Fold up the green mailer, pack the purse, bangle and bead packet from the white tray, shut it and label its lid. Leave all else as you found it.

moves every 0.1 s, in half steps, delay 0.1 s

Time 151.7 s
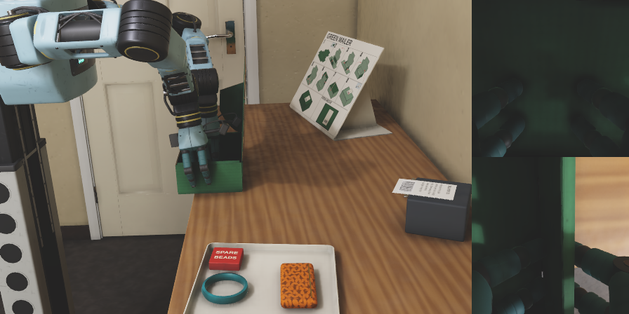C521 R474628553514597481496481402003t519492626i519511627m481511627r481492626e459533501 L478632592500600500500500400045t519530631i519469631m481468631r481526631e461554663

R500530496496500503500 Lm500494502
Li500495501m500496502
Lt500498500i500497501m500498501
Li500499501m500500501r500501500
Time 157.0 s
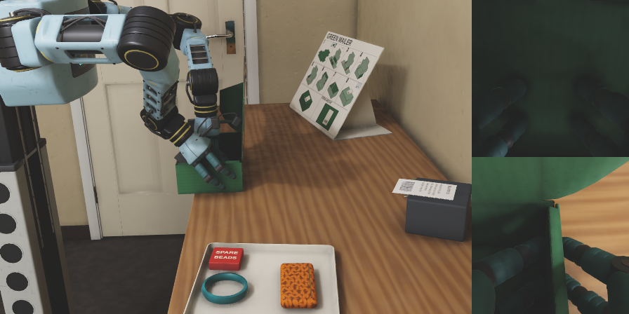C521 R489627553567574491493494400005t519491629i519512630m481512630r481491627e459537501 L478632593501600500499500400042t519530631i519472631m481471631r481527631e461554663

hold
R504502497500502496500i500495498m500495498r500505498 Lt500499500
R505494498499502488500 Lt500502500r500506501
R508490497500500482500t500503499i500496499m500496499r500504499
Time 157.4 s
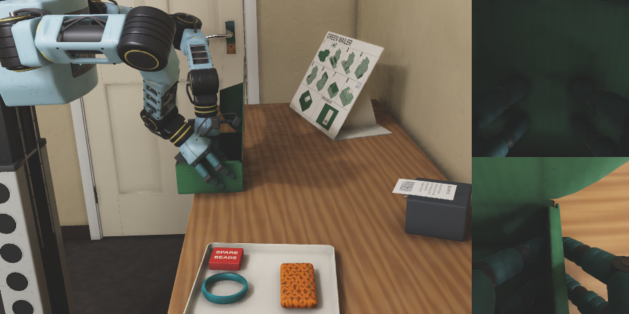C521 R489627553568573491493494400005t519491629i519512630m481512630r481491627e459537501 L478632593500600500499500400037t519526631i519473631m481472631r481528631e461554663

R510488498500500478500r500503499 Lm500497501
R510490498498500477500i500497499 Lt500502500
R510496498499500479500e506508521 Lt500502501i500497501m500497502
R507504499t500503499m500497499e504510515
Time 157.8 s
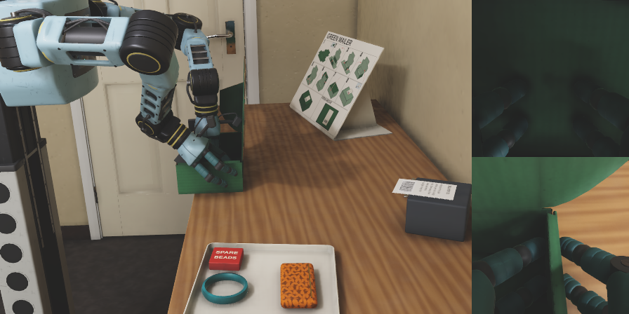C521 R490625553576565491492495400006t518491629i519512630m481512630r481490628e460539502 L478632593500600501500501400038t519527630i519473631m481472631r481529631e461554663

R505510498r500503499e502510510 Lr500505502
R504516497 Lt500502501
R504518497499500497500
R504518497 Li500496501
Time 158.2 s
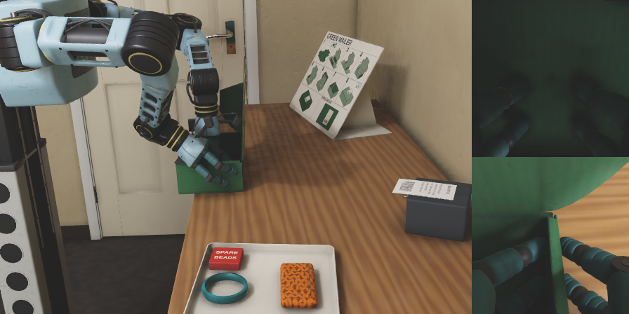C521 R491625553579561490492495400006t518491629i519513630m481513630r481491628e460540504 L478632593500600500500500400039t519528631i519473631m481472631r481529631e461554663

hold
Rt500501500i500495498m500495498r500500501
Lt499502500i500495501r500504501
Lm500496501
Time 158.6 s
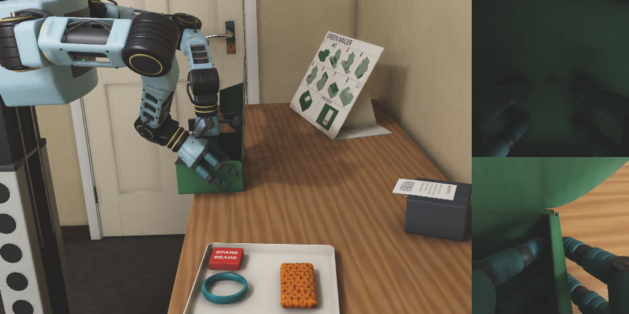C521 R491626553578562489491494401006t518491629i519513630m481513630r481491628e460540505 L478632593500600500500500400039t519528631i519473631m481472631r481529631e461554663

R504514495t500502499i500493497m500493497r500503499
R504516495t500504498i500491497m500491496r500505498
R505518494i500491496m500490496 Li500495501
R505520494r500505498
R505524494 Li500494501r500504501
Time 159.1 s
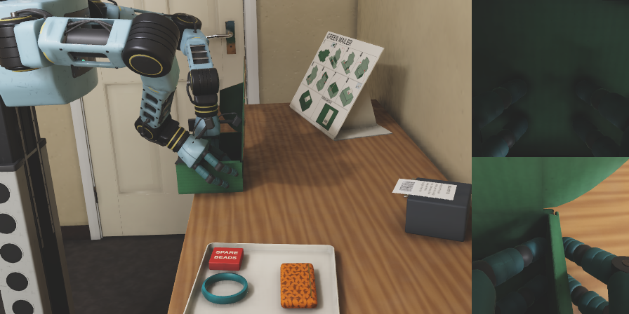C521 R491626553578562489491494401005t519492629i519513630m481513630r481491628e460541505 L478632593500600500500500400040t518528631i519473631m481472631r481528631e461555663

R505526494 Lt501501500
R505526494
Lt501501501m500496502
Lr500503501
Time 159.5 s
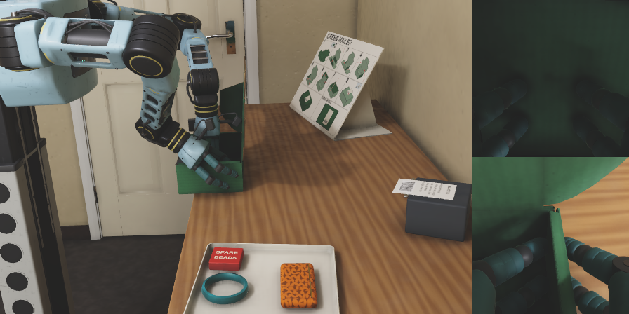C521 R491627553578562488490493401005t519492629i519513629m481513630r481492628e460541505 L478632593500600500500500400040t518529631i519473631m481472631r481529631e461555663

Lt500500501i500493502
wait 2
R505520494501498489500
R505522494500500487500
R504522495499502484500i500492497m500492497r500503499 Lr500503501
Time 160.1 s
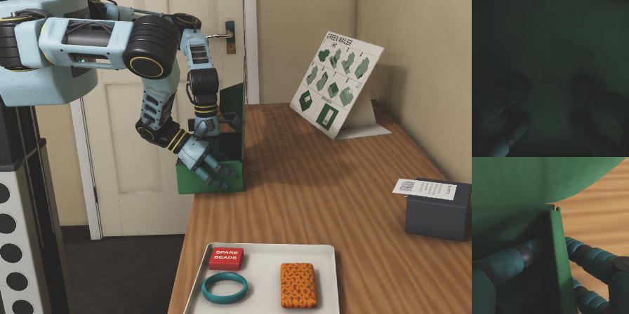C521 R491628553578561487489493401005t519492629i519513629m481513630r481492628e460542506 L478632593501600500499500400040t519529632i519472631m481472631r481529631e461554663

R504522497497502483500e503528526 Lr500503501
R502522496496502485500e503526530 Lt500500499i500494501
R502520496498504486500t500503499i500493498
hold
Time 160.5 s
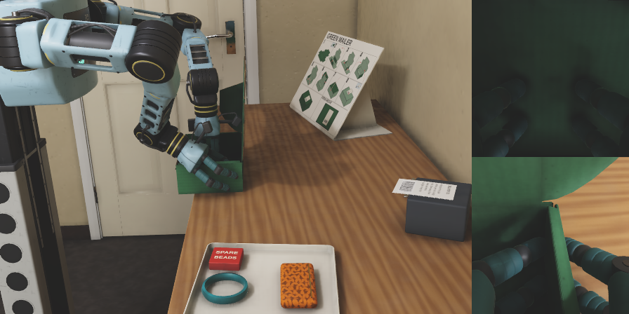C521 R491628553581557485487492401005t519491629i519512629m481512629r481491628e461544509 L478632593501600500499500400040t519528631i519472632m481471631r481528631e461554663

hold
Lm500498501
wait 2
R504514497499500493500t500502500i500497499m500496499r500502500
R504506495502496496500t500499500i500500499m500499500r500500499
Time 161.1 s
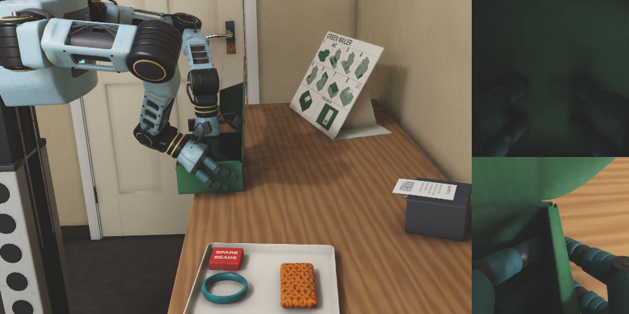C521 R491628553581556485487492401005t519491629i519512629m481512629r481491628e461544509 L478632593500600500499500400041t519528631i519471631m481471631r481528631e461554663

R504498495502496501500t500498500i500502500m500502500r500498500 Li500495501r500504501
R504490495504494502500 Lm500499501
R504484497505494504500 Li500495501
R503480499505492504500 Li500494501
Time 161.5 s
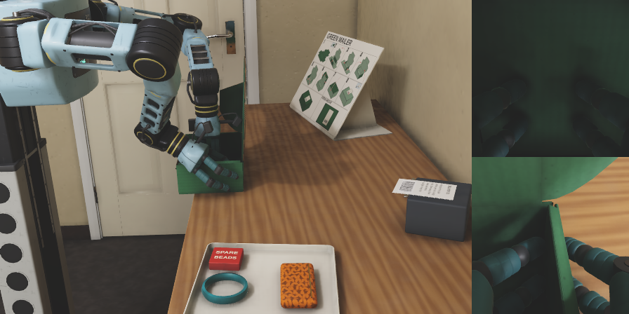C521 R492628553581558487488493401009t519489629i519514629m481514630r481489629e461543508 L478632593500600500500500400040t519528631i519472631m481472631r481529631e461554663

R498482499 Lt500500501r500502501
R498488499 Lm500497501
Rr500503499
R501500498500498504500 Lr500501501
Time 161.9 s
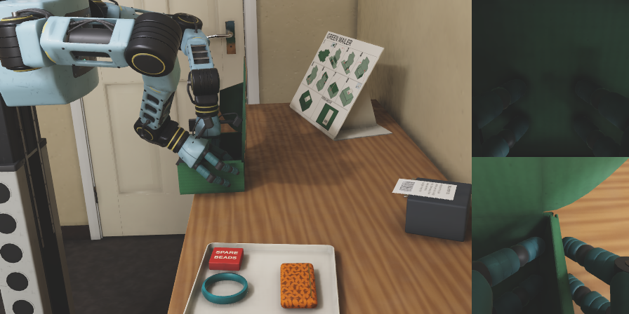C521 R492625553580559490491495401010t519488629i519515630m481515630r481486629e460540506 L478632593500600500500500400040t519528631i519472631m481472631r481529631e461554663

Rr500504499
hold
Rr500505498 Lr500501501
Lr500500501
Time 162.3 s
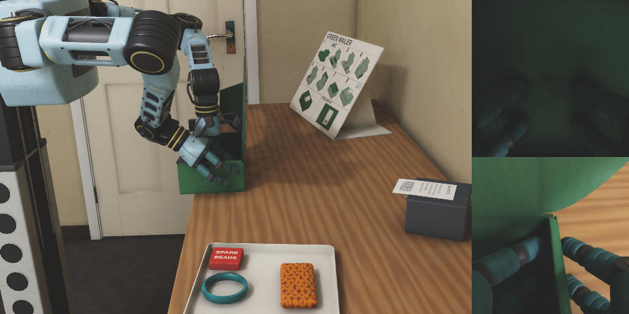C521 R492625553580560490491495400010t519488629i519515630m481515630r481487629e460539505 L478632592500600500499500400040t519527631i519471631m481472631r481529631e461554663

Rt500494500i500504500m500504500r500500498 Lt499502500
R500504500t500493501i500506501m500505501r500496500 Lm500498502
R501504503t500493501i500505501m500505501r500494501
R503506504t500496501r500494502
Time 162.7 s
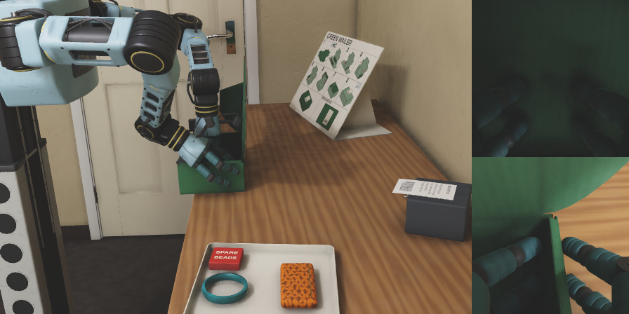C521 R492625553579560490491495400017t519484630i519517630m481518630r481485629e460539505 L478632592500600500499500400040t518528631i519471631m481472631r481529631e461554663

R502508505500498500500t500497501i500502501r500494502 Lr500499501
R501510503500498496500
R499512502501498494500r500497501 Lt500501501i500496502
R500514500502498492500e504506520 Lt501501501
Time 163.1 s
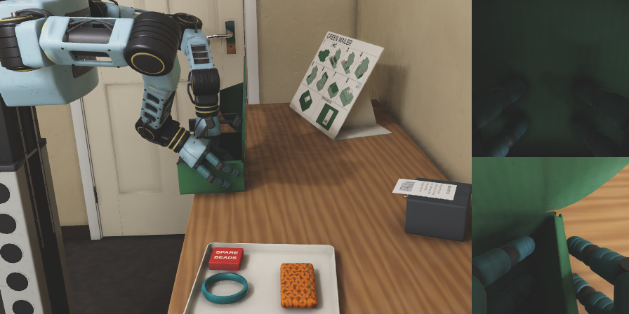C521 R492626554580560491492495400025t519480631i519520631m481520631r481478631e460540506 L478632592500600500499500400041t518528631i519471631m481472631r481529631e461554663

R500514500500500491500m500501500e507500528
R500512500499500493500m500501501r500501500e506500525 Li500496501
Rr500502500e503508517
Rm500501501 Lr500498500
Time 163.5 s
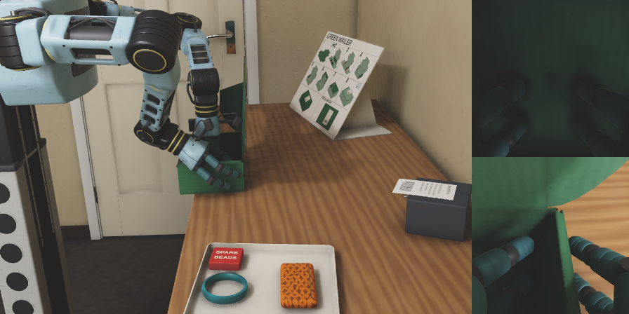C521 R492627554581558491493495400025t519479631i519521631m481521631r481477631e461539509 L478632592500600500499500400041t519528631i519472631m481472631r481529632e461554663

hold
hold
Rt500505500i500495500m500499500r500506500 Lt500500499m500499501
R501510498500502491500
R502510496497504492500t500505500i500495500m500499499r500506500 Lr500497500
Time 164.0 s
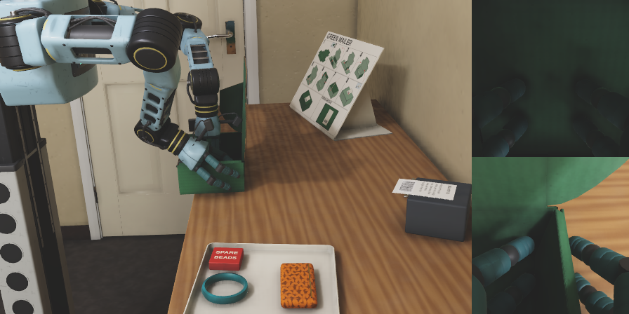C521 R492627554580559491493495400024t519480631i519520631m481522632r481479631e461539509 L478632592500600500499500400041t519528631i519471631m481472631r481529631e461554663

Rt500505500i500495500r500506499 Li500497501
R502510496497504492500t500505500i500495500r500506500
R500510496497504492500t500505500i500499500r500506500
R500510496497504492500t500505500r500500499
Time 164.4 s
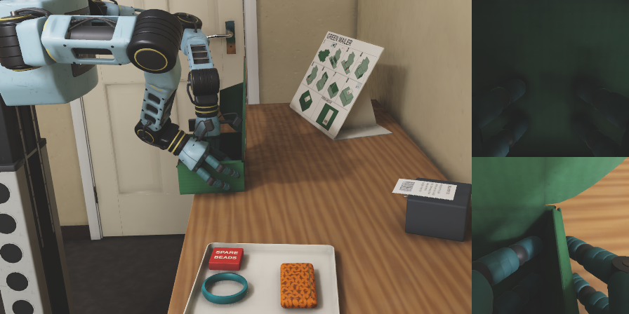C521 R492627554580559489491494401012t519487631i519515632m481520631r481486631e461539510 L478632592500600500499500400041t519528631i519472631m481472631r481529631e461554663

R502510496497504492500t500505500r500499499
R502508496t500504498i500492497m500493498r500509497 Lr500496500
R502508496t500512493i500479490m500480492r500522490
Rt500520488i500469482m500470485r500531482 Lm500499501
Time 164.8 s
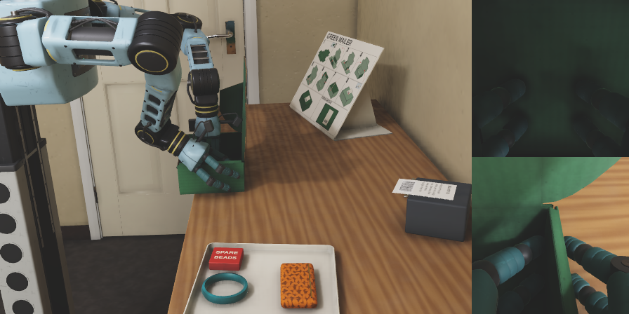C521 R492628553581558487489492401009t519490632i519515631m481520631r481487631e461540510 L478632592500600500499500400041t519528631i519472631m481472631r481529631e461554663

Rt500521488i500468480m500473485r500530481
Rt500520489m500476487 Lr500495500
Li500497500m500499500
hold
hold
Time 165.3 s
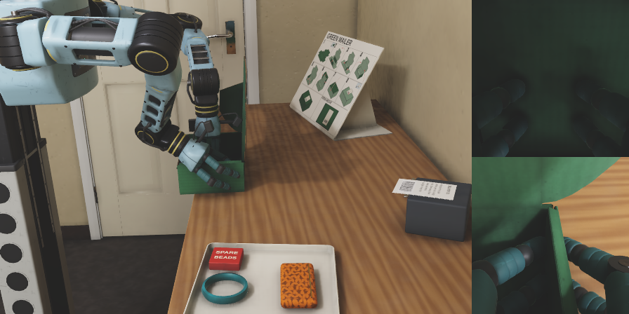C521 R492628553581558487489493401003t519492630i519511630m481512628r481492630e461540510 L478632592500600500499500400041t519528631i519471631m481471631r481529631e461554663

R499504497t500510495i500483492m500488494r500516492 Li500498501r500495500
R499502497501500494500t500501500i500501500m500500499r500499500
R499498497502498496500t500498500i500502500m500502500r500498500
R499494497504496497500t500497500i500503500m500503500r500497500 Lm500500501
R499488497504496502500 Lr500494500
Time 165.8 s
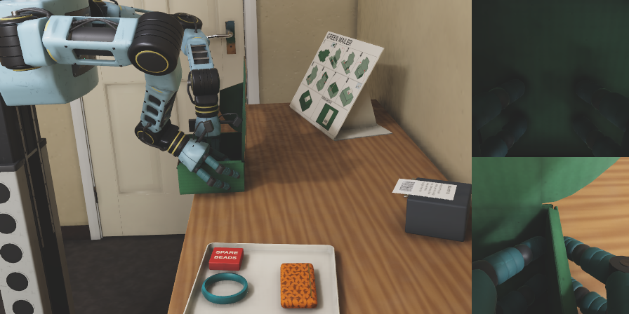C521 R492628553581558487489493401007t519490630i519513631m481514629r481490630e461540510 L478632592500600500499500400041t519528631i519471630m481471631r481529631e461554663

R497480496508494506500
R491472496512492512500 Li500499502
R485472495516490517500r500502499 Lm500500502
R482472496518490518500m500499500 Lr500493500
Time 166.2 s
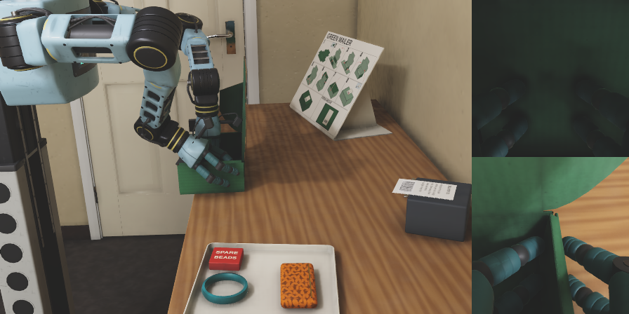C521 R491625553579560491491497400011t519488630i519515631m481516629r481486631e461537507 L478632593500600500499500400041t519528631i519472631m481472631r481529631e461554663

R481474498518490518500m500496500r500503499
R479474497518490518500m500495499r500504498e472470438
R477478498516492517500m500495500e470484430 Lr500493500
R477480498515494514500r500505498e468500433
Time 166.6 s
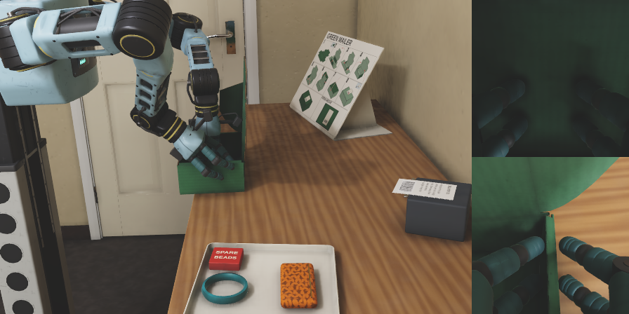C521 R488620553573568503497507400011t519488630i519515631m481514629r481486631e457530497 L478632592500600500499500400041t519528631i519471631m481472631r481529631e461554663

R480484499514496513500m500495499r500505498e471506446
R487488500e479504461 Li500500501
R491492500m500494498e486508478
R495496502r500506498e493510488
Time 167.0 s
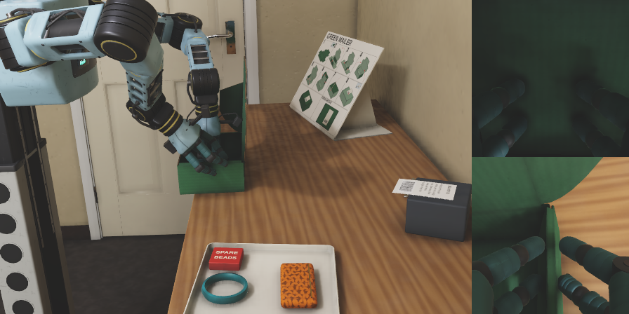C521 R484617552567573511499515401011t519488630i519515631m481514630r481486630e452530487 L478632592500600500499500400041t519528631i519471631m481471632r481528631e461554663

Rm500493497e497508496
Rm500492497 Lm500501501
Lm500501500
Rm500491496r500507497 Li500501500
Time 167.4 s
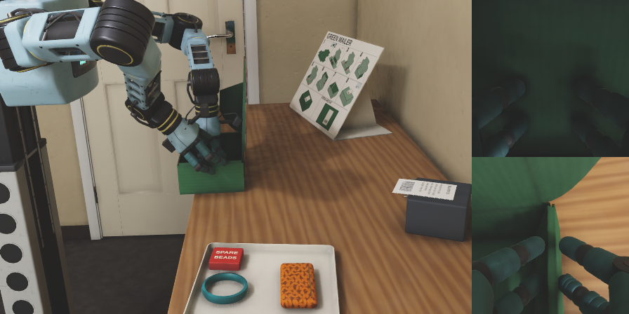C521 R484617552567574511499515401011t519488630i519515631m481514630r481487630e451531485 L478632592500600500499500400041t519528631i519471631m481471632r481528631e461554663

Rt500504501i500495501m500493501r500507501 Lm500502500r500493499
hold
Rr500508501
Rm500492501r500508500 Li500502501
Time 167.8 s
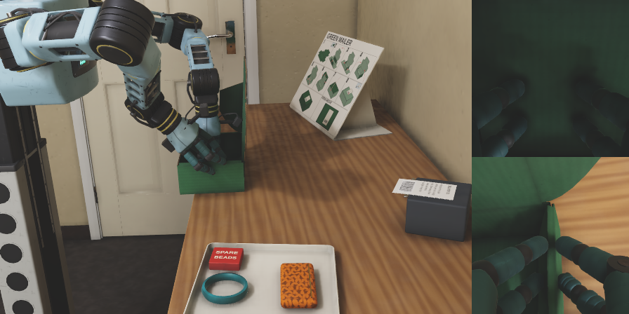C521 R483617552567574511499515401004t519491631i519511631m481513632r481487633e451531485 L478632592500600500499500400041t519528631i519471631m481471631r481529631e461554663

Rm500491500r500511498 Lr500492500
Rm500489498r500514495
hold
hold
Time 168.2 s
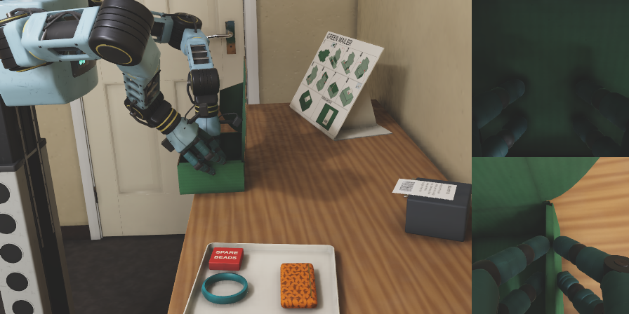C521 R483617552567574511499515401002t519492631i519510632m481512634r481490634e451531485 L478632592500600500499500400041t519528631i519471631m481471631r481528631e461554663

Li500503501m500503501
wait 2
Rt500503499m500493496r500506496 Lm500503500
Lr500491499
Li500503500
hold
Rr500506497
Rm500493497
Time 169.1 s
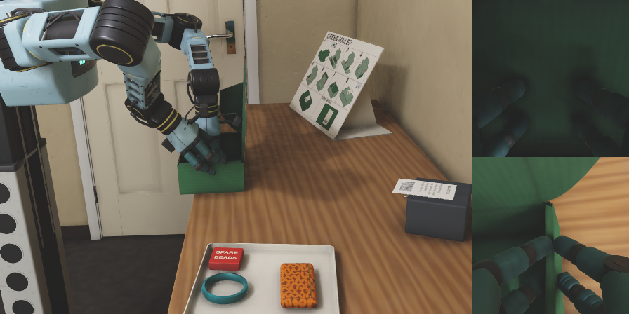C521 R483617552567574511499515401000t519494630i519510632m481512633r481490632e451531485 L478632592500600500499500400041t519528631i519471631m481472631r481529631e461554663

Lr500491499
hold
Li500504500
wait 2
Ri500495498r500506498
Rt500507497i500486494m500484493r500515493e497508496 Lm500504500r500490499
Rt500514493i500476487m500473486r500526486
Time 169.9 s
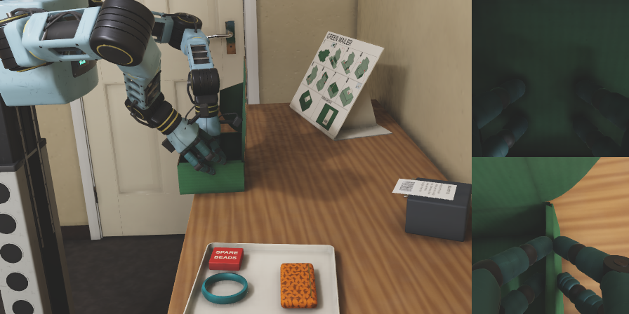C521 R483617552567574511499515401000t519495630i519509631m481512632r481490632e451531485 L478632592500600500500500400041t519528631i519471631m481472631r481528631e461554663

Rt500515492i500476486m500471484r500528484
R500500500t500514492i500478487m500472485r500526485e495508491
R500502500t500518489i500473482m500467479r500531480e494516490
R500504500e493520488
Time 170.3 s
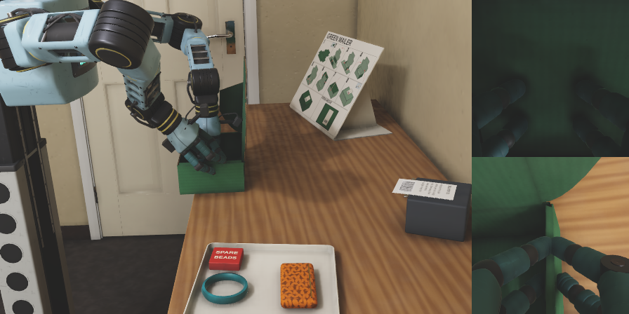C521 R484617552567574511499515401000t519496630i519506630m481511632r481491632e451532485 L478632592500600500500500400041t519528631i519472631m481472631r481528631e461554663

R499506502e494520486
R499508502t499517490e495520488
R499512502e495522491 Li500504501
R500516500e496522494
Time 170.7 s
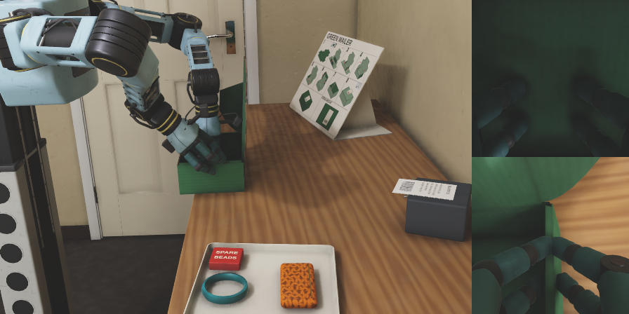C521 R483617552567573511499515401000t519496629i519506630m481511632r481491631e450535483 L478632592500600500500500400041t519528631i519472631m481472631r481528631e461554663

R500518500
R500520500 Lr500490499
R502522501
Li500504500
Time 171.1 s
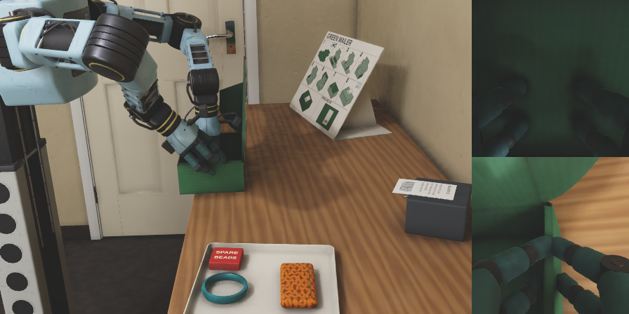C521 R483617552568572511500515401000t519496629i519505630m481510631r481492631e449537481 L478632593501600500500500400040t519528631i519472631m481472631r481528631e461554663

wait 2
Rt499514492i500478486m500472484r500526484
Rt499512494i500481489m500476487r500523487
R500522500t499511495i500483491m500478489r500520489
Rt499509496i500485492m500480490r500519490
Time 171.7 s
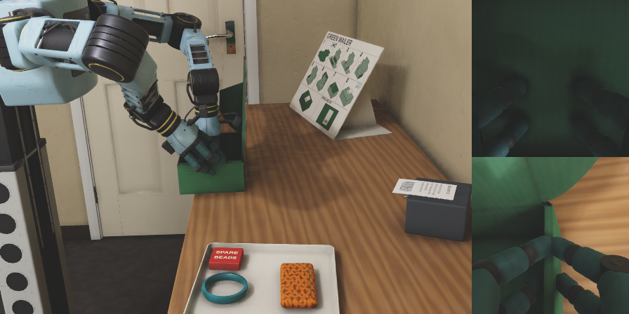C521 R483617552568572511500515401000t520495629i519505630m481510631r481492631e449538481 L478632593500600500500500400040t519528631i519472631m481472631r481528631e461554663

R500524500i500486493m500481492r500517491
R502526501t499508497i500487494m500482492r500517492
R502526501i500488494m500483493r500516492e510502512
R502526501t499508497e512494517
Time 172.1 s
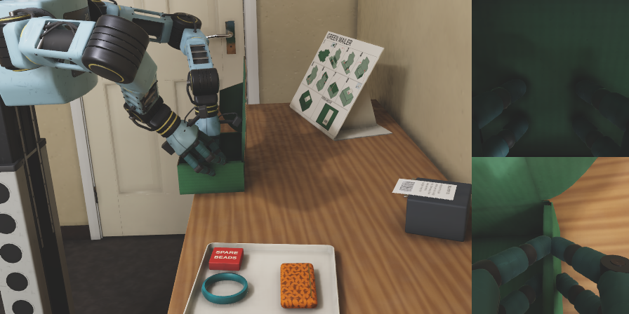C521 R483618552568572511500515401000t520495629i519506630m481511631r481491631e449538481 L478632593500600500500500400040t519528631i519472631m481472631r481528631e461554663

Rt499507497i500489494m500484493r500515493e511494514
R503524499 Lm500503501
R503524499
hold
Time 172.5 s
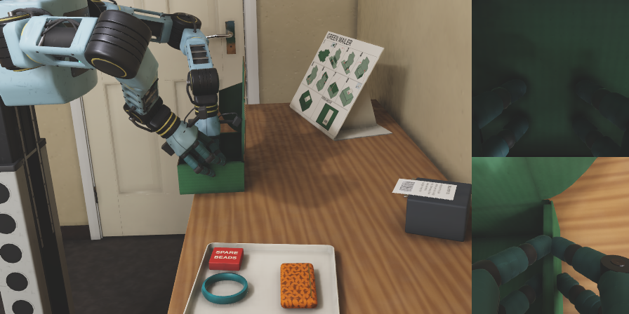C521 R483618552568572511500516401000t520495629i519506630m481511631r481491631e450536483 L478632593500600500499500400040t519528631i519472631m481472631r481528631e461554663

hold
R504516500t499505498i500492496m500486494r500512494
R506510501500498504500t499497501i500500499m500495497r500503497e496506494
R507504504497498505500t499489502i500510501m500505499r500493499e496508494 Lr500493499
R505498503496498505500t499486502i500513501m500508500r500490500e495506491 Lm500502501
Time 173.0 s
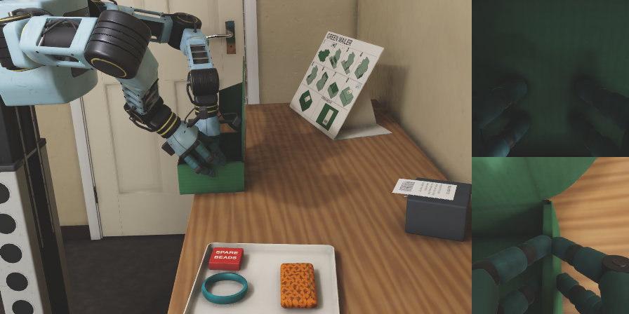C521 R483618552568573512500515401000t520493629i519507630m481512631r481490631e450536483 L478632593500600500499500400040t519528631i519472631m481473631r481526631e461554663

R502492505491498509500t499487501m500509500r500490500 Lr500493500
R496494505488498516500r500494500 Lt500500501i500503500r500494500
R488502503489496528500t499498500m500502500r500498500 Lm500501501r500495500
R479512501491496536500 Lr500496500
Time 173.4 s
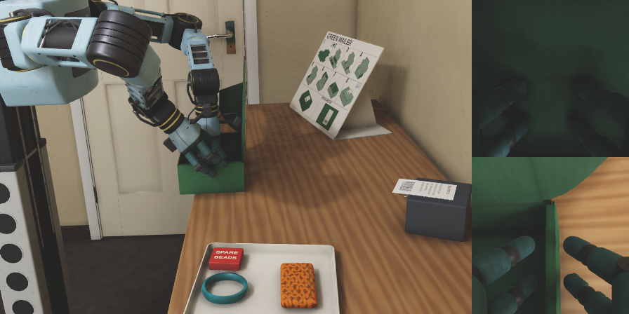C521 R483618553562578508501510401023t519479631i519519631m481520631r481480631e450536483 L478632593500600501499501400040t519528631i519472631m481472631r481525631e461554663

R475516501494494539500t500501500 Lr500497500
R473518500496494540500
R475518501497494543500e498496499 Lr500498500
R478522500499496544500e497510496 Li500502500
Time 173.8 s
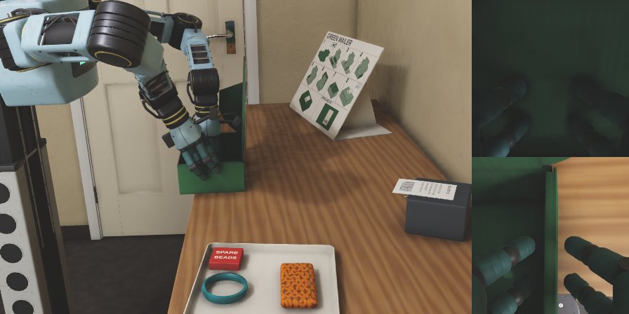C521 R479621552542590507502507400023t519480631i519519631m481520631r481480631e450532484 L478632593500600500499500400040t519528631i519472631m481473631r481525631e461554663

R482526500500498545500 Lr500499500
R488526501502498541500
R495518502502500528500 Lr500500501
R496510503502500514500 Lm500500501r500501500
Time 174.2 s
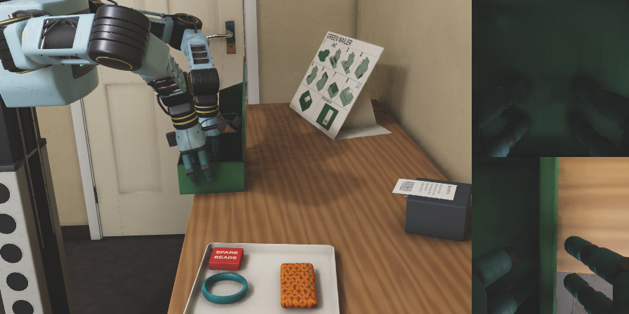C521 R475625552518598508502508400023t519480631i519519631m481520631r481480631e450534483 L478632593500600500499500400040t519528631i519472631m481473631r481525631e461555664

hold
Lr500502500
hold
Lt500499500r500503501
hold
R501502498 Li500501500m500499501r500504501
hold
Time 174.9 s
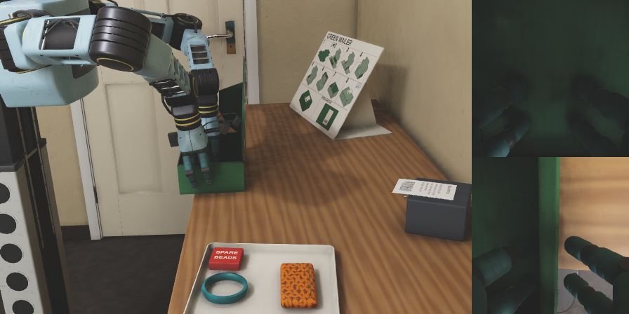C521 R475626553514599509502509400023t519480631i519519631m481520631r481480631e450534484 L478632593500600500499500400040t519528631i519473631m481473631r481526631e461555664

R501502498
Lr500505501
hold
Lr500506501
Lm500498501
Rt500504500i500495500m500496500r500505500 Lt499499501r500507502
Li500500501
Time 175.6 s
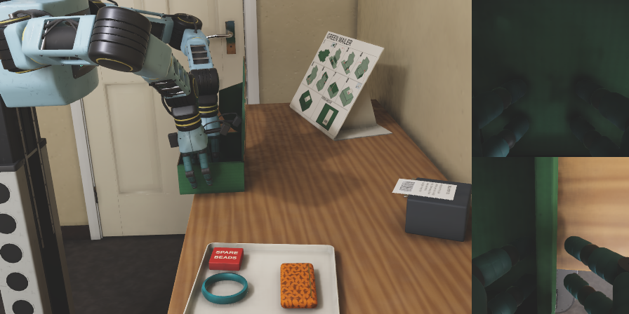C521 R475626552514599509501509400023t519480631i519519631m481520631r481480631e450534483 L478632593500600500499500400040t519528631i519473631m481473631r481526631e461555664

Rt500504500i500495500m500496500 Lr500508502
Rt500504500i500495500m500496500r500505500
Rt500504500i500495500m500496500r500505500 Lr500509501
Rt500504500i500495500m500496500
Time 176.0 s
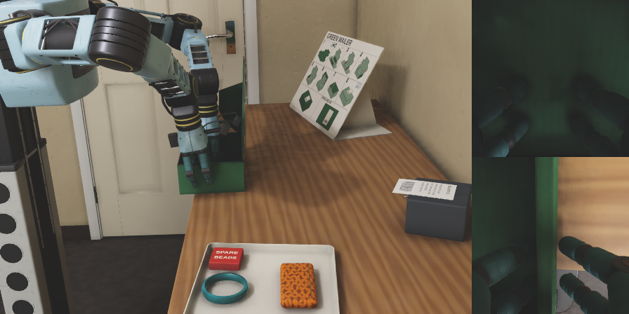C521 R475626552514599509501509400013t519485631i519514631m481515631r481485631e450534483 L478632593501600500500500400040t519528631i519472631m481472631r481526631e461555664

Rt500504500i500495500m500496500r500505500 Lm500498502r500509501
Rt499500500i500500499m500496500r500499500 Lr500508501
Rt500499500i500500499m500495500
Rt500503499i500493498m500496499r500506498 Lt500499500
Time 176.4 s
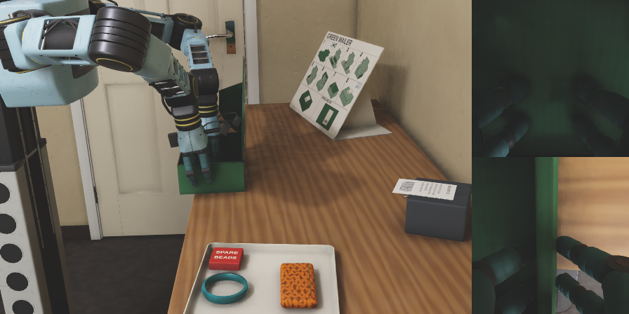C521 R475626552514599509501509400007t519488631i519512632m481512631r481488632e450534483 L478632593501600500500500400040t518528631i519472631m481472631r481530631e461555664

Rt500509496i500486494m500490495r500515494 Lr500505501
Rt500514494i500480491m500483491r500521490 Lm500497502r500504501
Ri500480490m500483491r500520490
Lr500503501
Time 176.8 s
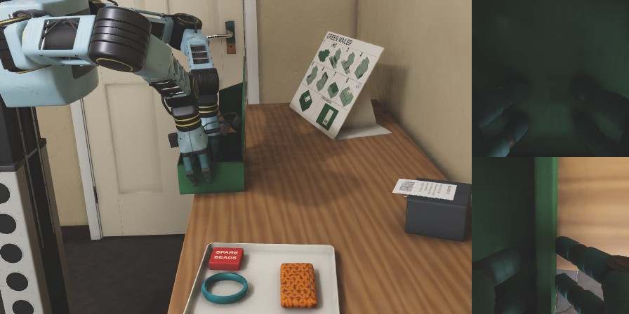C521 R475626552514599509501509400004t519489630i519510631m481510631r481489631e450534483 L478632593500600500500500400040t519528631i519472631m481472631r481530631e461555664

Li500499501
Li500499500m500497501r500502501
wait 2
R502502501 L494512504r500501500
R503504499 L488500505r500501501
R503502499 L482492505t500500499
R502498496 L479486501m500497501
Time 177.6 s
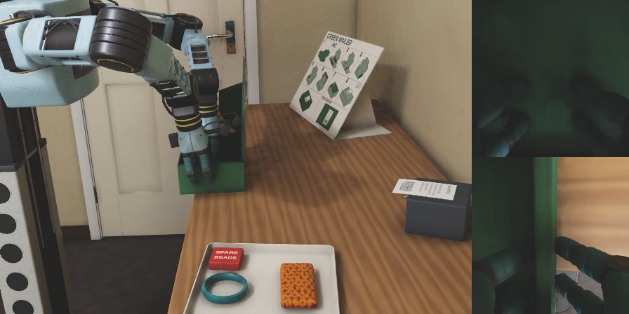C521 R475626552514599509501509400004t519489630i519509631m481510630r481490631e450534483 L477632593500600500499500400040t519527631i519472631m481472631r481531632e461555664

R502498487500504500500 L493486488500504500500t500501500m500499500r500498500
R502498477500508500500 L507492477500506500500m500501499r500497499
R502500479 L511496478500506500500m500502499
hold
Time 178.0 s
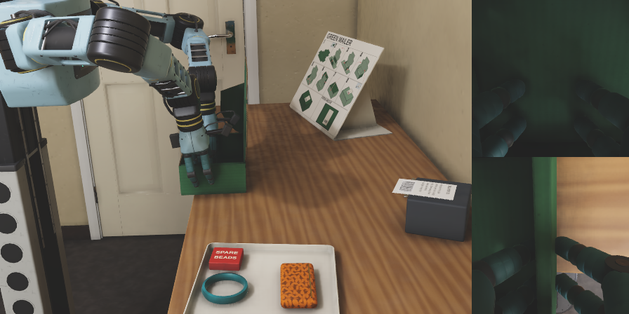C521 R476626550514599508499508400004t519489630i519509631m481510630r481490631e449534482 L477630591500600500497500400041t519528631i519471631m481470632r481529632e461554663

R499500497
hold
hold
hold
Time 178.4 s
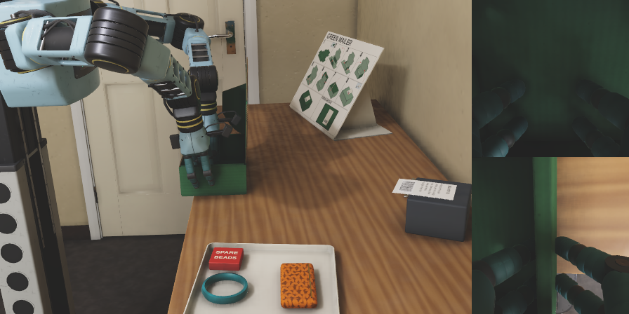C521 R476626549514599508498508400004t519489630i519509631m481510630r481490631e448534481 L477630590500600500496500400041t519528631i519471631m481471631r481528631e462554662

L498500499
hold
R496498500
hold
hold
